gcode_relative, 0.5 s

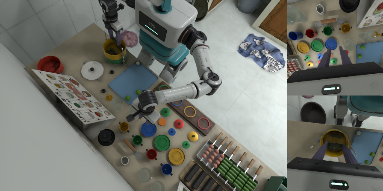R 282 -177 163, 0 0 -100, 6 100 0, 61. L 540 319 178, 0 0 -100, 0 -100 0, 36. Base. Camera 750 466 1045, -32 -26 -91, -69 73 4

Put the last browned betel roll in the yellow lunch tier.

T1 G91 G1 X0.0 Y-0.8 Z-14.1 A0.1 B0.1 C-1.5 S59.7
